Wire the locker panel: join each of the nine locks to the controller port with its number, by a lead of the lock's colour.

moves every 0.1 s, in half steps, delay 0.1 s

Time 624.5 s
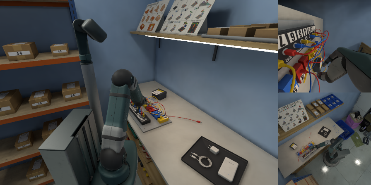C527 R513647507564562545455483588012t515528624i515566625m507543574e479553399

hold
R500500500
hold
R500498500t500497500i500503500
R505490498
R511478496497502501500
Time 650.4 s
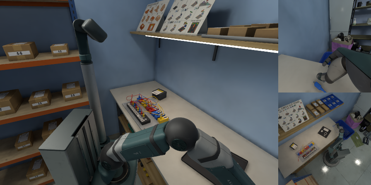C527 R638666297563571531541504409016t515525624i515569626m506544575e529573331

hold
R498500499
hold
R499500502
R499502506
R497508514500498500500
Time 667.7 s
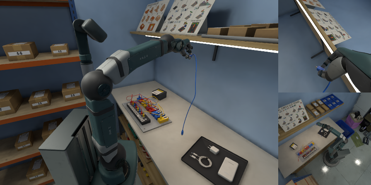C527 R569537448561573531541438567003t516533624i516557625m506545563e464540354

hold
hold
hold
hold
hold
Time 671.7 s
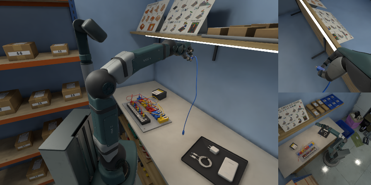C527 R573542453563571532537436567003t516533624i516557625m506545563e467540356

R553546555500498491500
R560544559499498488500
R565538559497498487500t500508498
R565534559496498489500t500509497i502492497
R546538561491496491500t500511497i502490497
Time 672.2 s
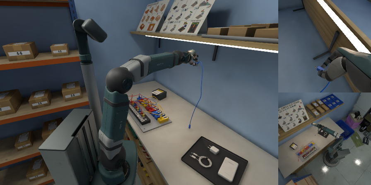C527 R589554468569565532530434569003t515533624i516557625m506545563e480542368

R517546564487492491500t501512496i502489496
R474546557486488493500t501510497i501490497
R439546543485484495500t500506498i500494498
R421542535485484495500
R419542534487484496500t501506498i501493498
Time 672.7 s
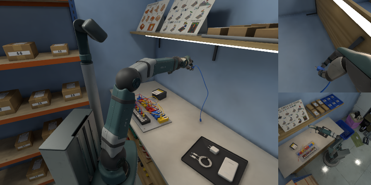C527 R585566483570565530518443580003t515534624i516558626m506545563e487545377

R419544534486484497500t501508497i501491497
R418546531486482497500t502510497i502490497
R417546528486482497500t501511497i502488496
R420548527488482496500t501513496i502487495
R419550525488482496500t502514496i502485495
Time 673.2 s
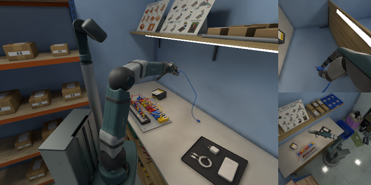C527 R564579491568566533503453588002t515534623i516557626m506545563e481543375

R418550522487482496500t502512497i502488496
R418548522487482496500t502513496i502486495
R420552523488482496500t502514495i503485494
R422558522485482495500t502513496i502487495
R428564520481480493500t502511497i502489496
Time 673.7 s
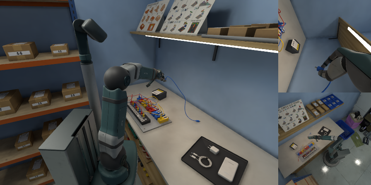C527 R542593497565567536485464592002t515534624i516557626m506545563e477543375

R444570519478482491500t502513496i502487495
R463576517473484491500t502514495i502485495
R477576515471484490500t502512496i502488496
R488576512470484489500t501507498i501493498
R490580511469484491500t501505499i501494498
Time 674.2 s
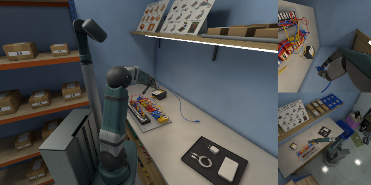C527 R531613501566569531468489594002t515535624i516557626m506545563e477544381

R491582509472486493500
R494582508478488494500
R496580505485490495500
R496574503490494497500
R497568501
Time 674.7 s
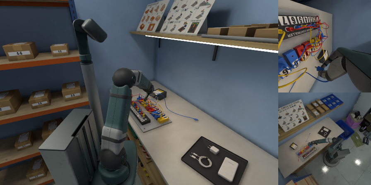C527 R530633503567570524458510590003t515533624i516557626m506545563e481550393

R498562499498498499500
R500558500
R500556500
R498556499i502491497m500499501
R496552498
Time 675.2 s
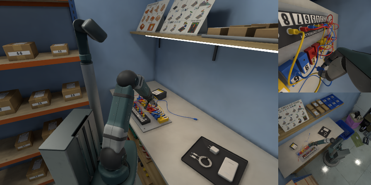C527 R530652503567570523457513589003t515533624i516557626m506545563e484555401

R493546496
R489530495
R487514494500498500500
R491504496
hold
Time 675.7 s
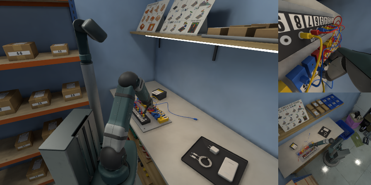C527 R528661502567570524456512589002t515533624i517557626m507544564e485558405

hold
R497502501
R496506505
R495508506
R496506505500498500500
R497506501
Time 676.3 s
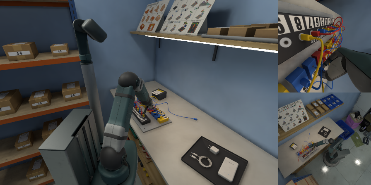C527 R527662503567570524455512589002t515533624i517557626m507544564e485558406

R500506500500500500500
R500508500
R500508500
R501508498
R499508497502502501500t502508498i501490497m500501499
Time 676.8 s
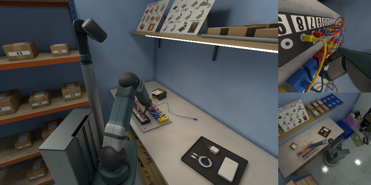C527 R526664503567570524455512588002t514533624i517557626m507544564e485559407

R500508496507504504500t502510497i501489496
R499506493513508504500t502512497i501487496
R498506490517508506500t503514496i502485495
R497506492517508506500t504515495i503484494
R494506495512504504500t504517494i503481492
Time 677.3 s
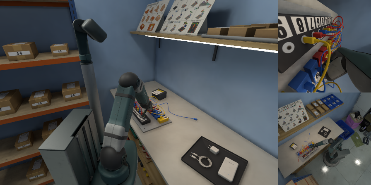C527 R526664502566570527458505591002t513533624i516556626m507545563e485559407

R493506496
R494506495
R496504494
R501504494
R505504494
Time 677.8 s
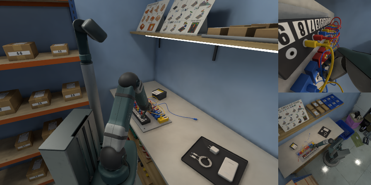C527 R525665501566569530461497592001t512534624i516556626m507545563e485559406

R508504497
R506506501
hold
hold
R502506496t505520493i504478491
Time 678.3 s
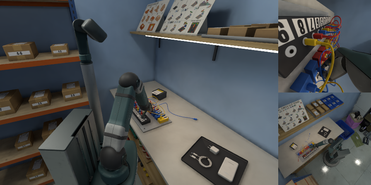C527 R526665501566569530461497592001t512534624i516556626m507545563e485559407

R501506494t506527489i506472486
Ri506471486
R502506496497500501500t506528488i506471485
R502508496
R504512495i506470485
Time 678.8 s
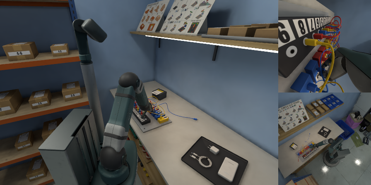C527 R526665501566569530461498592001t512535624i516556626m507545563e485559407

R504514495
R504516495499502502500
R504518495
R505520494
R505522494
